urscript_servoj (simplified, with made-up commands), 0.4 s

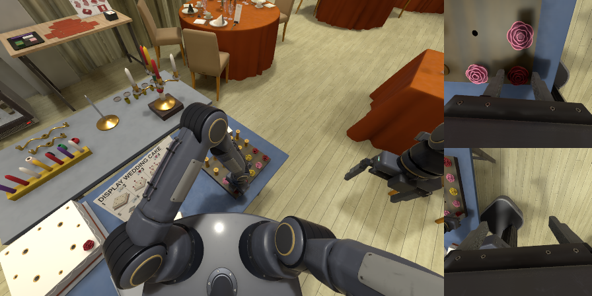R joints 13 -22 -22 114 -25 75 4, 199 -438 381, 0 0 -100, -57 -82 0, 110. L joints -41 74 -1 102 -40 22 33, 327 -83 23, 0 0 -100, -73 -68 0, 49. Torso joints 579. Base. Head -1 56. Camera 43 -4 829, 56 -1 -83, -3 -100 0
right: servoj([0.2290, -0.3814, -0.3897, 1.9931, -0.4426, 1.3160, 0.0721])
right: rq_move(0)
left: servoj([-0.7074, 1.2998, -0.0195, 1.7751, -0.7007, 0.3836, 0.5761])
left: rq_move(142)
set_torso([0.579])
set_base([0.000, 0.000, 0.0000])
set_head([-0.0261, 0.9766])

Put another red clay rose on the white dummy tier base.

left: servoj([-0.7165, 1.3166, -0.0317, 1.7712, -0.7045, 0.3649, 0.5854])
set_base([0.000, 0.000, -0.0002])
